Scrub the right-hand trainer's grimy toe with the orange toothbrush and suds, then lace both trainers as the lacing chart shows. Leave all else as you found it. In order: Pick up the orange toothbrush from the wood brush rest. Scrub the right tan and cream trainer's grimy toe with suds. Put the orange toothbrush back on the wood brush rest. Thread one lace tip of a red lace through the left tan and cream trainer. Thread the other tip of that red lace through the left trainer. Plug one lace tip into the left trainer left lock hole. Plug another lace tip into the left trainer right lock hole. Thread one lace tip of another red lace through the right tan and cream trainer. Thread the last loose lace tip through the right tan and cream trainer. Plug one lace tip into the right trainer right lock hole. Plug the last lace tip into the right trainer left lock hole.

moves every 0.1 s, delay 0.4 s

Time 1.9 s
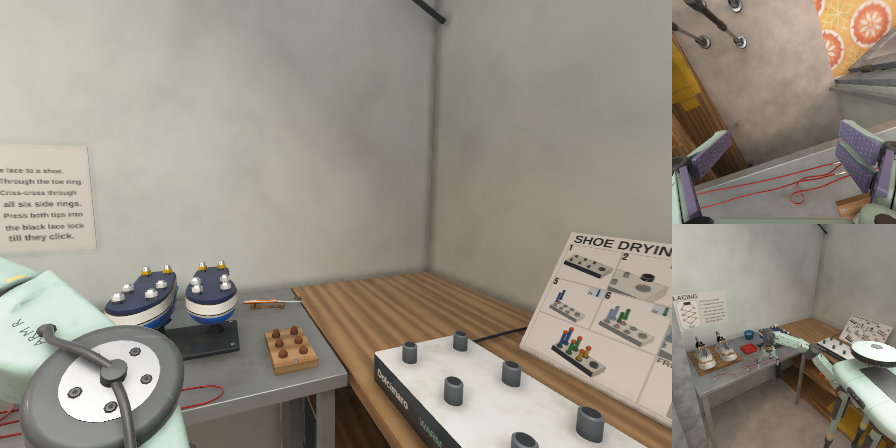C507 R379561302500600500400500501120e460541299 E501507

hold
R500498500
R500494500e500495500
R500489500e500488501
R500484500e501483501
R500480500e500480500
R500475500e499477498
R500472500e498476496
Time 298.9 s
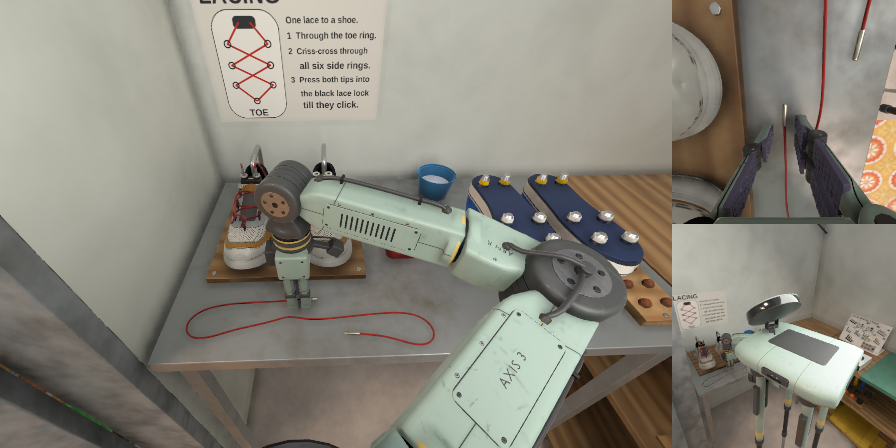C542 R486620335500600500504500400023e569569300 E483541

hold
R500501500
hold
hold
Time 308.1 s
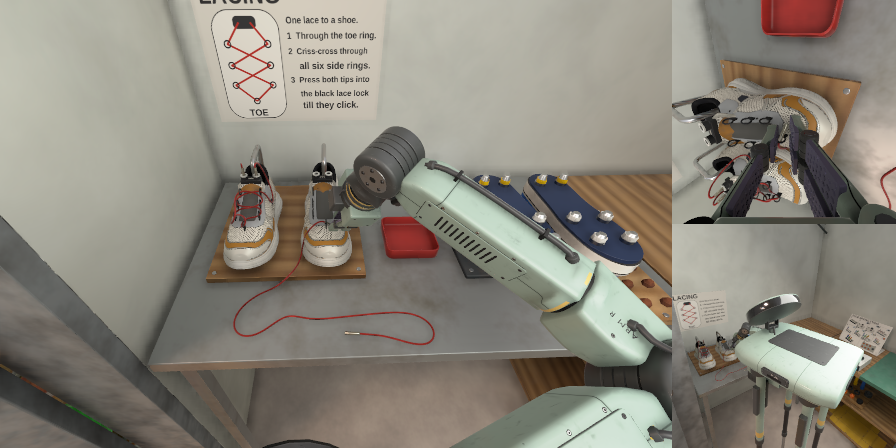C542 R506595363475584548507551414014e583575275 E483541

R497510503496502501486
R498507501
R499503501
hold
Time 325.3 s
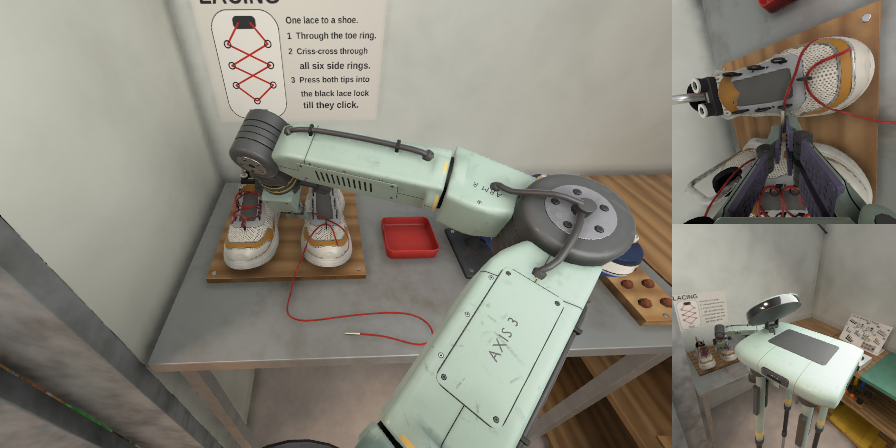C542 R483596371505588546496547412004e561550303 E483541

R477509452492475493500
R475511448493479491500e486495512
R474511447493481492500e483492513
R476511450494484494500
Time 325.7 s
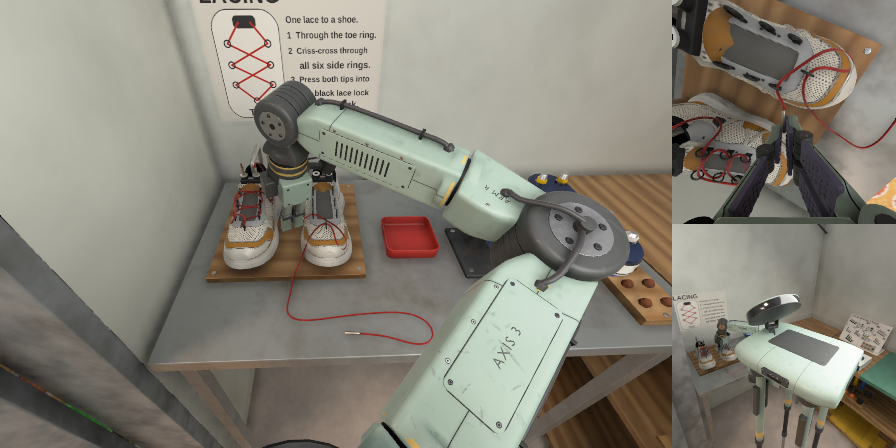C542 R481596364490597522543524413004e562555304 E483541

R479511455496488496500
R483510462497492497500
R485509467498495498500e489497508
R486510469e491496506
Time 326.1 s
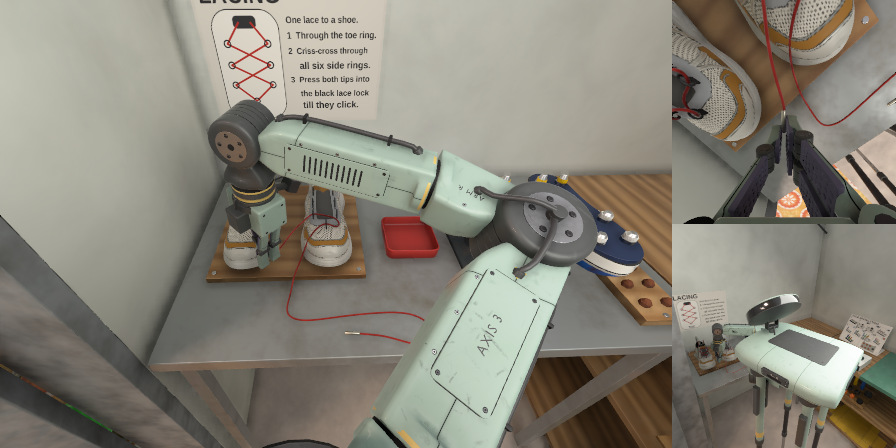C542 R470600340496600505576507436004e557554309 E483541

R487510470499498500500e491498506
R487509470499498501500
R487509469499498501500
R487509469499498501500
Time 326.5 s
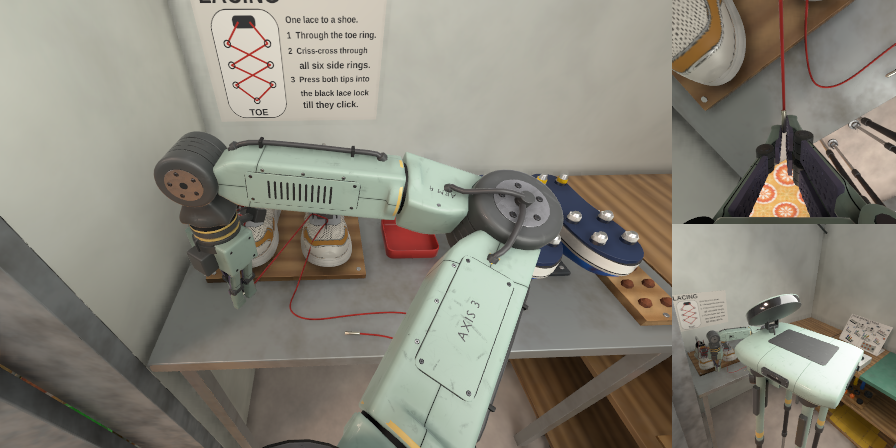C542 R463604325500600501584500446004e551553313 E483541

R487510470499498500500
R487510470500498500500e480493509
R487509470500498500500
R487509469
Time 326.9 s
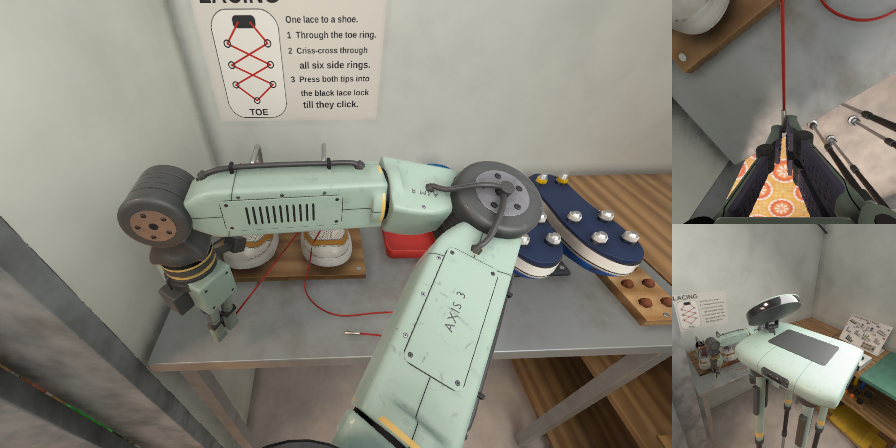C542 R457608312500600500586500449004e546553316 E483541

R489509475499498501500
R500505500499495501500
R512501528499492500500e523511492
R519500542499491500500
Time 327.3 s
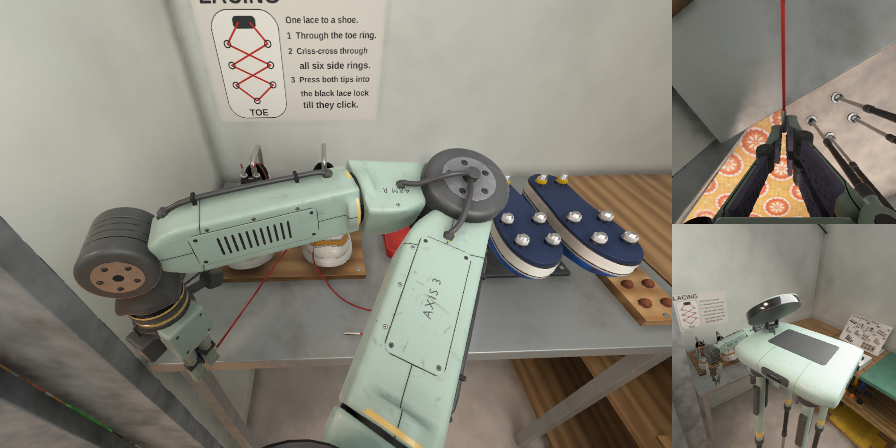C542 R451613297500600500588500452004e538551320 E483541

R519500544500491500500
R519500545501491500500
R518500542501491500500e518510490
R516502536501491500500e515506491
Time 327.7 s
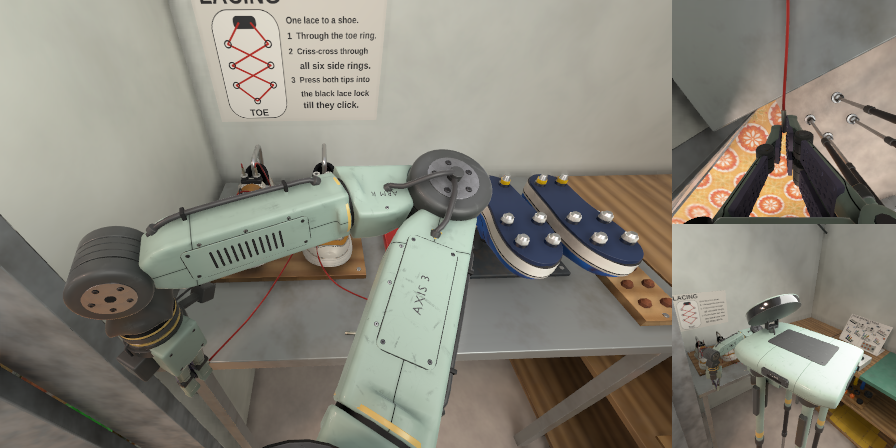C542 R450615297500600499591500458004e538553321 E483541

R513503524501493499500e511505494
R505506503501496499500
R497508484501498500500
R494510477
